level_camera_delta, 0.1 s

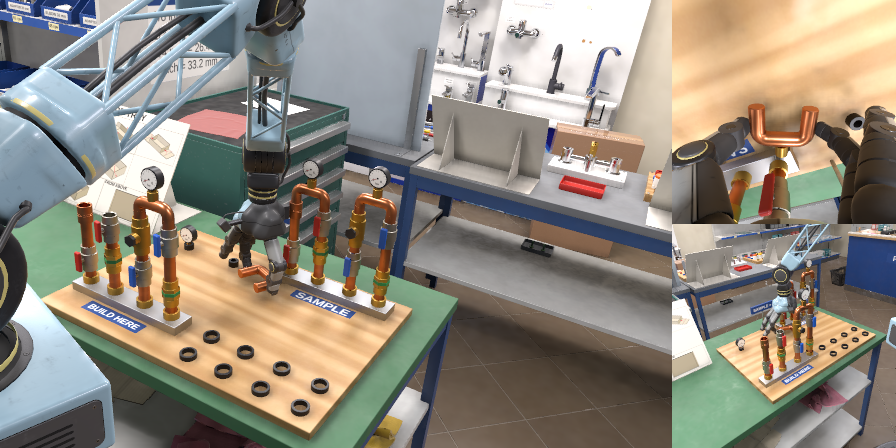R -106 662 1128, 0 100 0, -60 0 80, 85, tips 0 -57 176, 30 110 169, 0 51 178, -30 113 166. Base. Camera 718, 4 42 90, 100 -9 0

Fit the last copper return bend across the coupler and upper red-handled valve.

R477457515497500492485t500533495i500498501m500452487r500492505 B500500500
